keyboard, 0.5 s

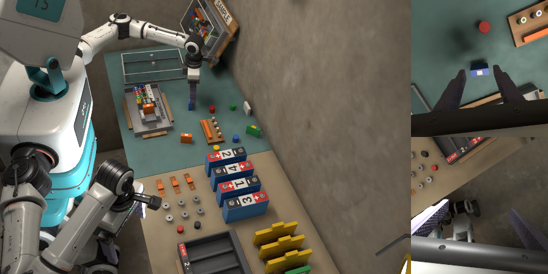R -151 919 470, 0 100 0, -38 0 -92, 128. L 7 1114 1230, 0 100 0, 2 0 -100, 58. Base. Camera 1187, 4 75 66, 100 -6 0

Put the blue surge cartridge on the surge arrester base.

L> a2 f22 w1
